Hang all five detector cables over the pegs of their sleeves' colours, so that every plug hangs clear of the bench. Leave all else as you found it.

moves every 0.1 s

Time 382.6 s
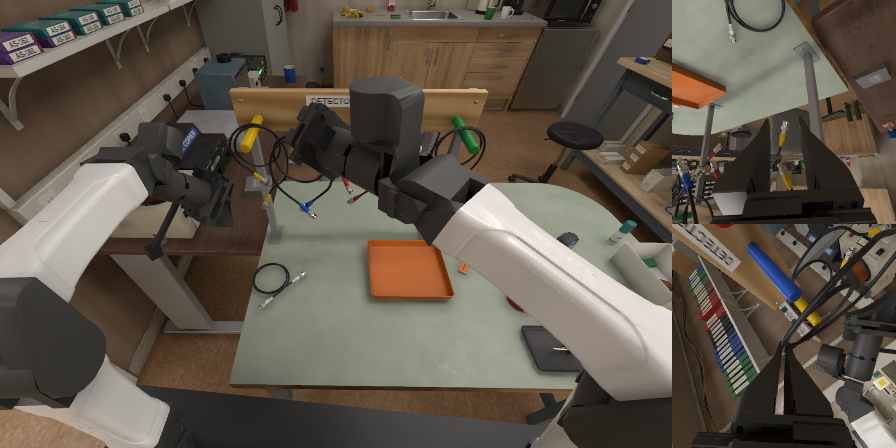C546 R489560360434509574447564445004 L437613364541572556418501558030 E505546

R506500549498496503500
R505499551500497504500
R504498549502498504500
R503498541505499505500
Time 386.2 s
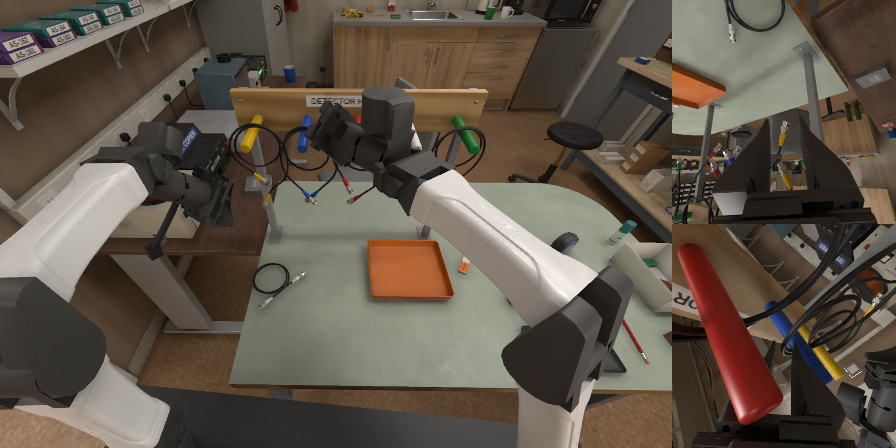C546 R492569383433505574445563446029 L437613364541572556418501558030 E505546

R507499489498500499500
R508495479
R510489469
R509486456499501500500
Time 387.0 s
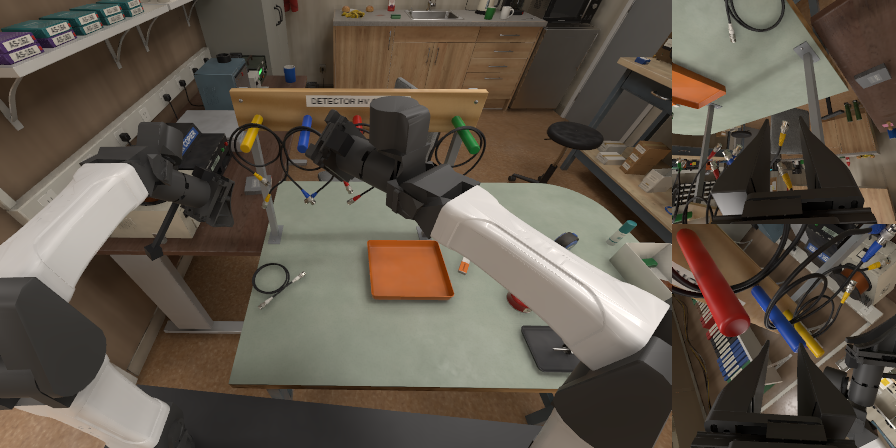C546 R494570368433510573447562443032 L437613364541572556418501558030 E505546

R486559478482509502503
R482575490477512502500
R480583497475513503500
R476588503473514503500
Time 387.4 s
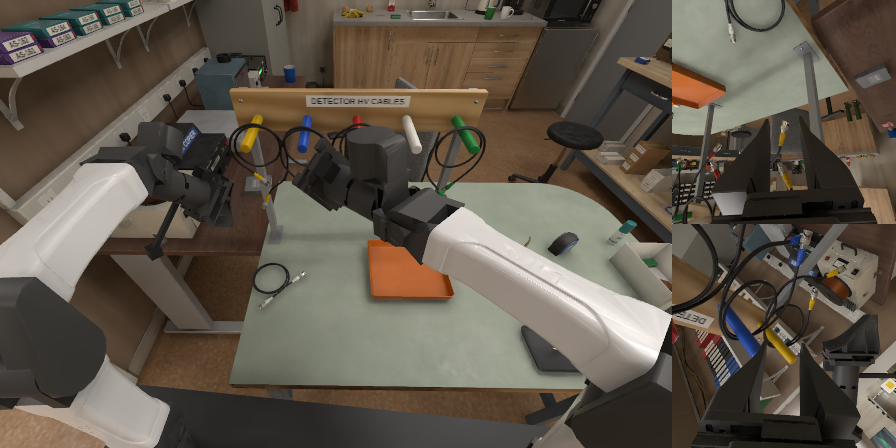C546 R489583361436520575443553437035 L437613364541572556418501558030 E505546

R473598507470514502500
R472607507468514502500
R472608505467514501503
R472602503468514502500
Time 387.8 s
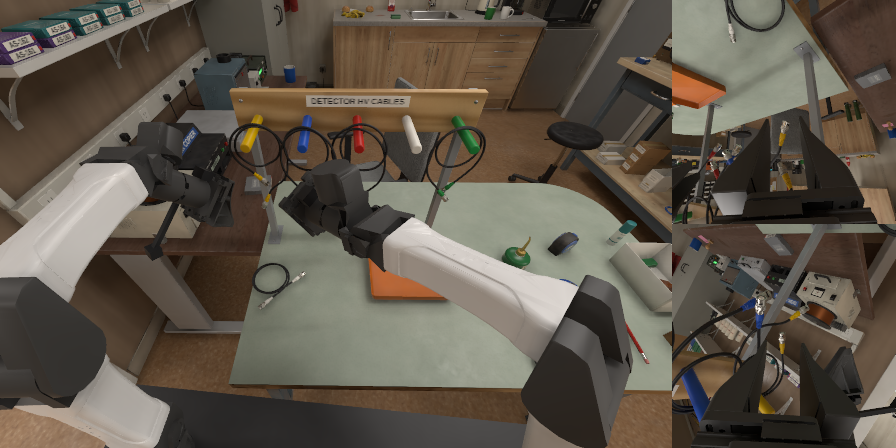C546 R482608363443537574436537432037 L437613364541572556418501558030 E505546

R472593501469514503500
R471587500470514504500
R471586498470514504500
R473587497471514503500
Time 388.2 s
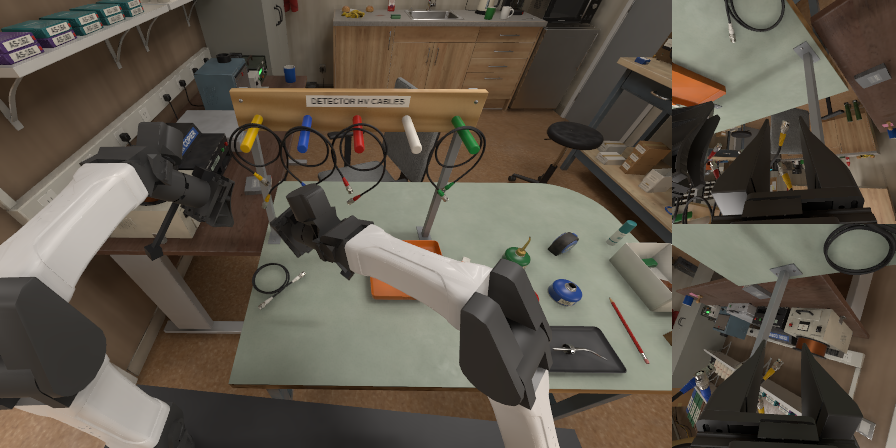C546 R474631365449554568429519432038 L437613364541572556418501558030 E505546

R475585496471513503500
R479576494474511502500
R483562493478509501500
R488543492483506501500
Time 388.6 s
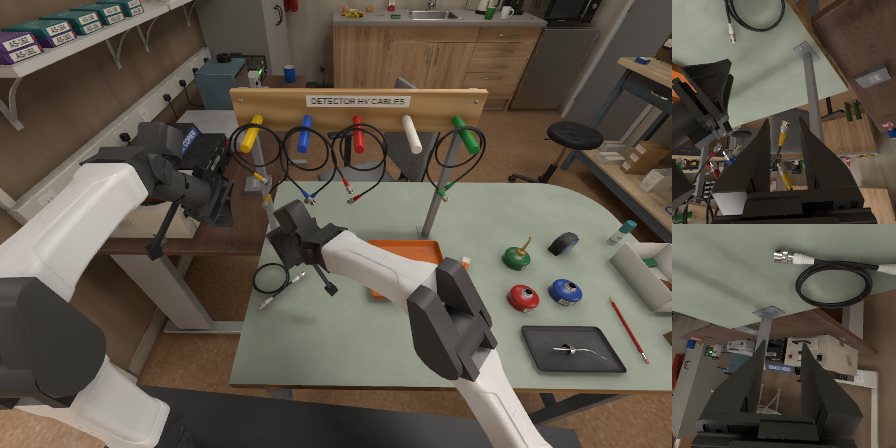C546 R469651366455566560423504437038 L437613364541572556418501558030 E505546

hold
hold
hold
hold
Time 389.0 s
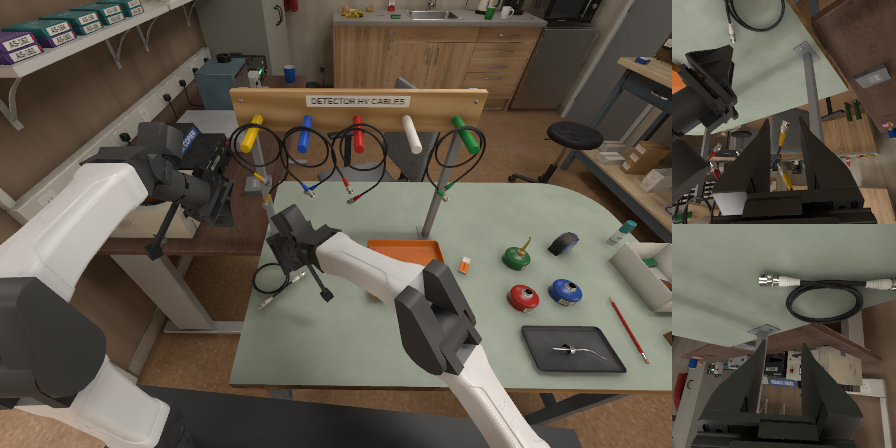C546 R467655365456570556420499439038 L437613364541572556418501558030 E505546

hold
hold
hold
hold
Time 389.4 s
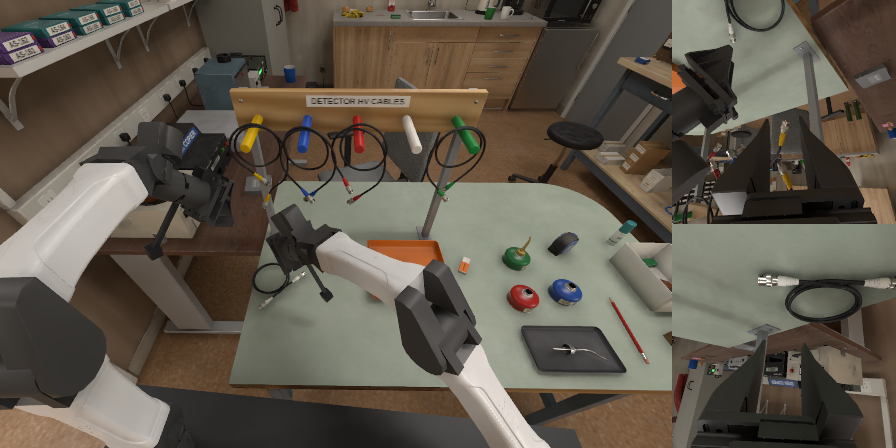C546 R467655364456570556420498440038 L437613364541572556418501558030 E505546

hold
hold
hold
hold
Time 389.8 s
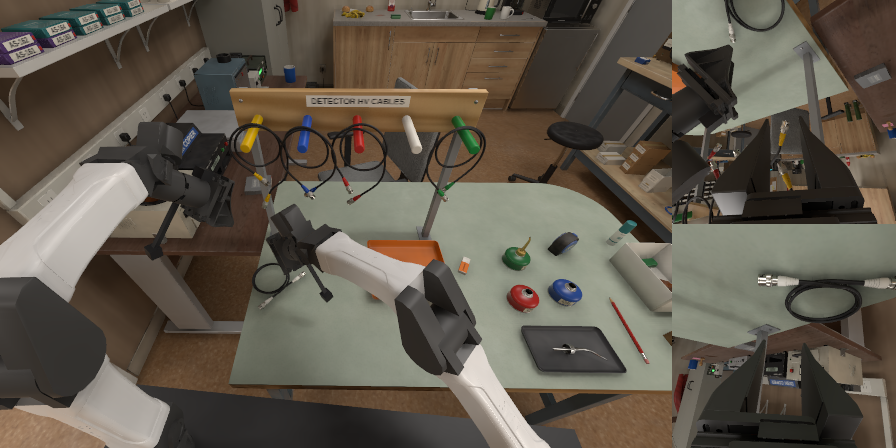C546 R467655364456570556420498440038 L437613364541572556418501558030 E505546

hold
hold
hold
hold
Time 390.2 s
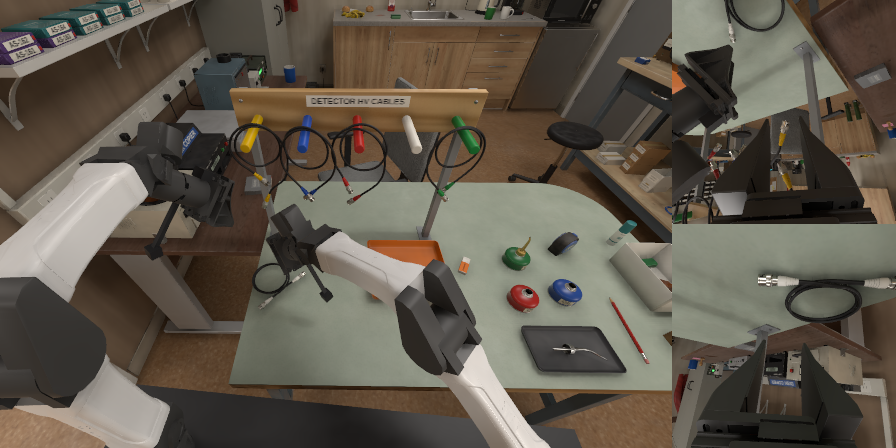C546 R467655364456570556420498440038 L437613364541572556418501558030 E505546

hold
hold
hold
hold
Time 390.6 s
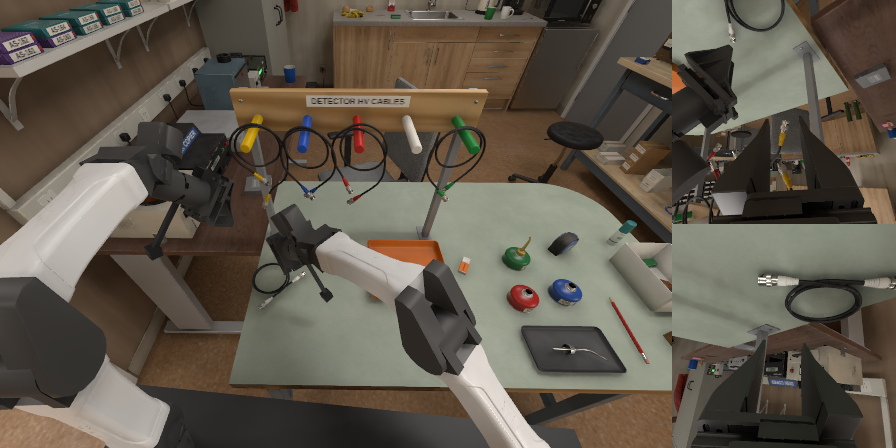C546 R467655364456570556420498440038 L437613364541572556418501558030 E505546

hold
hold
hold
hold
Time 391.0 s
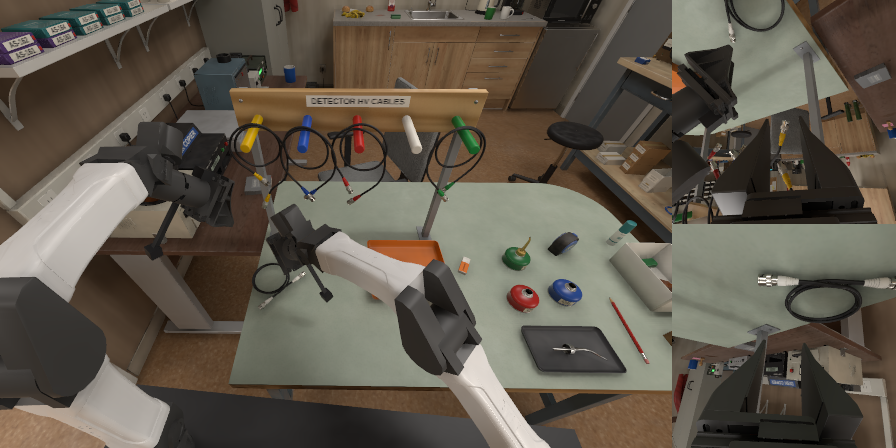C546 R467655364456570556420498440038 L437613364541572556418501558030 E505546

hold
R497507497
R496509499
R493515504499499500500
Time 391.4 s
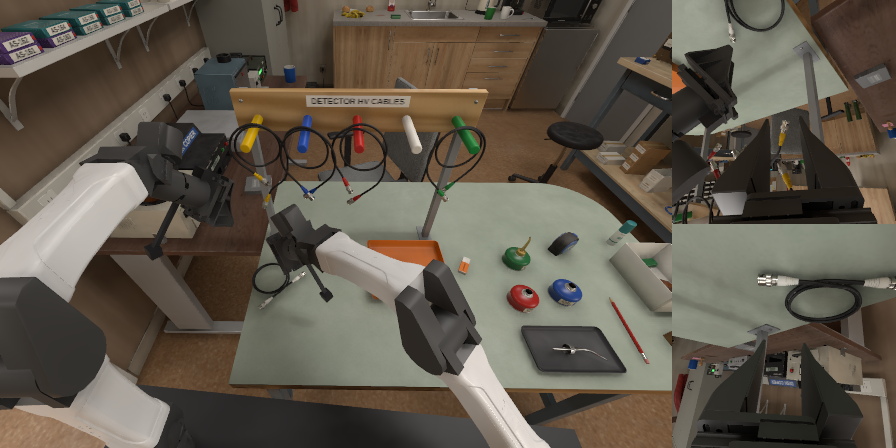C546 R467655364456570556420498440038 L437613364541572556418501558030 E505546

R490523511499498500500
R486535519500497500500
R484544526501497500500
R483550528502497500500
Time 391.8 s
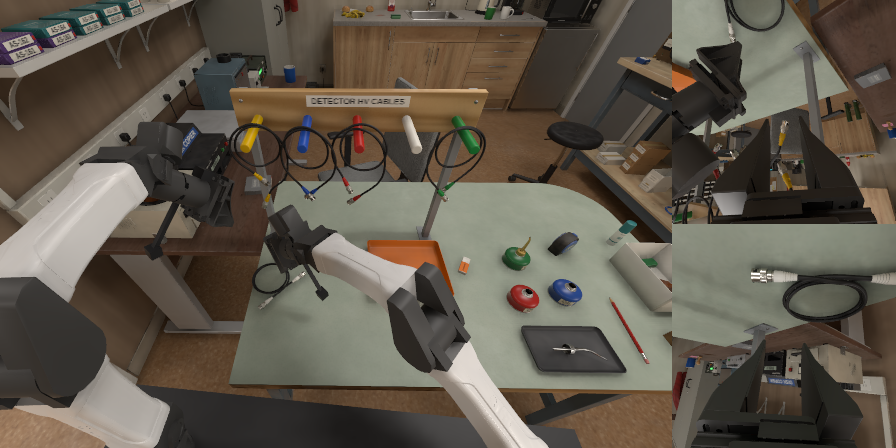C546 R464659368454569557421498439038 L437613364541572556418501558030 E505546

R485550527502497501500
R490545522502498501500
R494538516
R497531509
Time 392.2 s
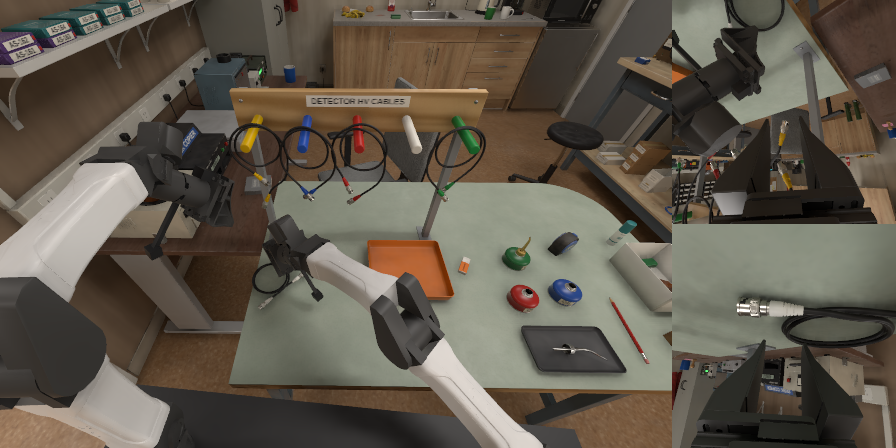C546 R461671374454568556422498438038 L437613364541572556418501558030 E505546

R498524505501499501500
R498519504501499501500
R500519502500499500500
R502522500
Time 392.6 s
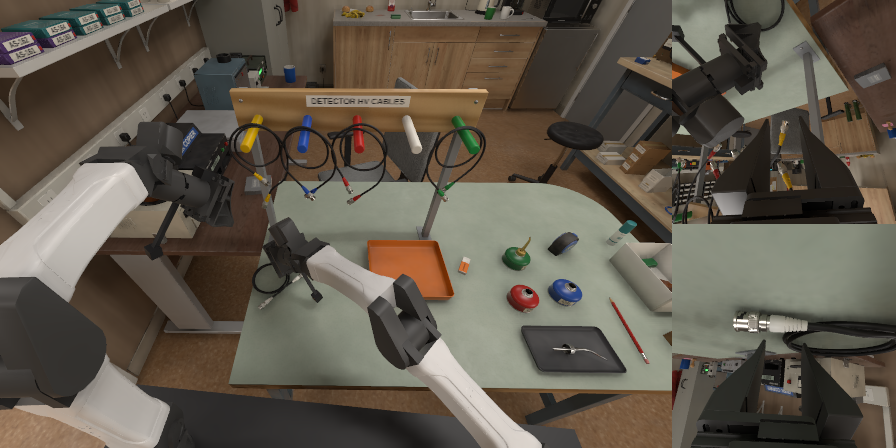C546 R459673375453567558422498438038 L437613364541572556418501558030 E505546

hold
hold
hold
hold
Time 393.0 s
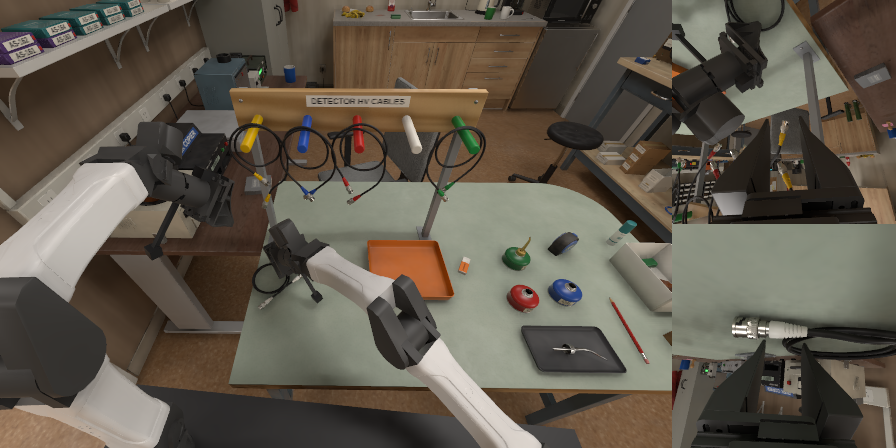C546 R460674375453567557422498438038 L437613364541572556418501558030 E505546

hold
hold
hold
hold
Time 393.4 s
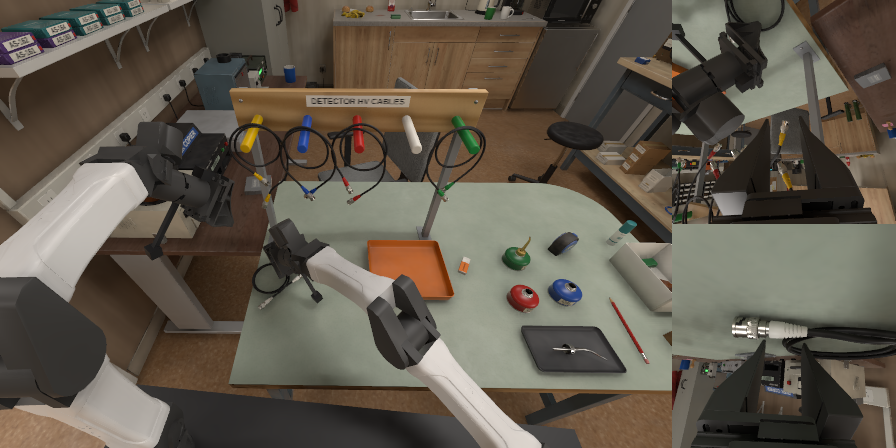C546 R460674375453567557422498438038 L437613364541572556418501558030 E505546

R503519499498499498462
hold
hold
hold
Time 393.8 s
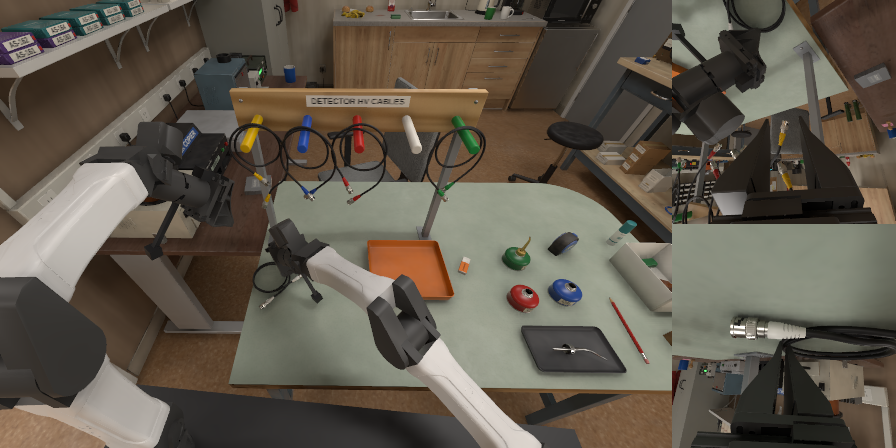C546 R459674375452567557422498437004 L437613364541572556418501558030 E505546

R504517499
R502510496499499498500
R500502493500499497500
R498492490502498497500
R498480486503497496500
R501465483505496496500
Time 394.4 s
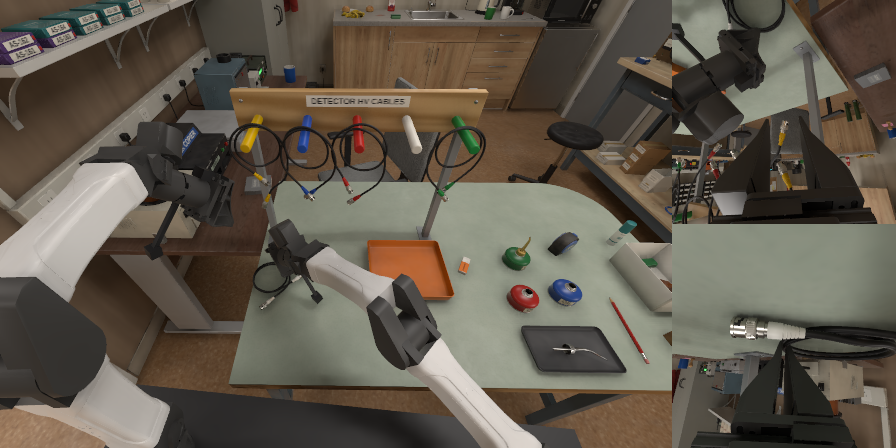C546 R459673374453567557423499437004 L437613364541572556418501558030 E505546

R503449479507495496500
R505429478510493497500
R508411480514492498500
R514400483517491500500
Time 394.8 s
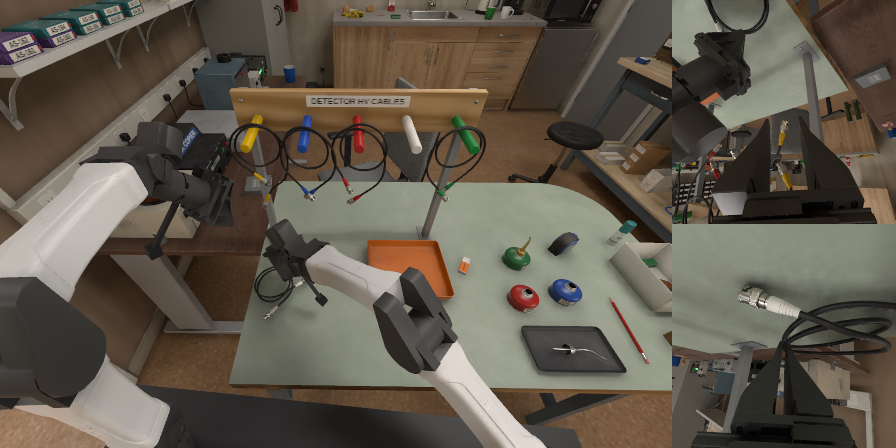C546 R462664366454569556426505433004 L437613364541572556418501558030 E505546

R523397484520491500500
R534401484520491499500
R543408484520491498500
R549417485520490497500
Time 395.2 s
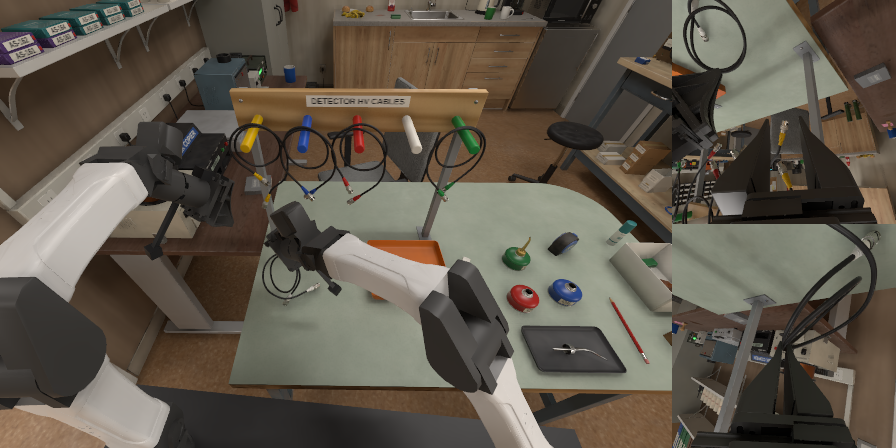C546 R470641360450562561431515429004 L437613364541572556418501558030 E505546

R555423487520490497500
R562427488520490496500
R568430490520490497500
R569433491520489497500
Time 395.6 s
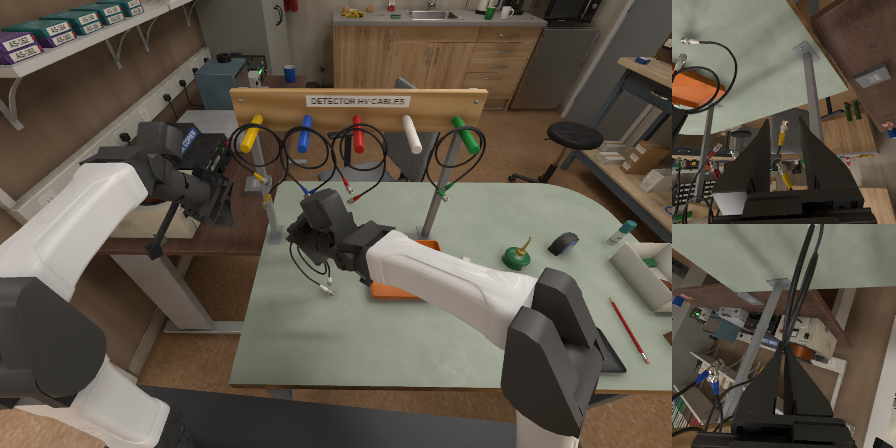C546 R484627356449557565436525427004 L437613364541572556418501558030 E505546

R568437490520488497500
R567441489520487497500
R567445489519486496500
R569447488519486496500
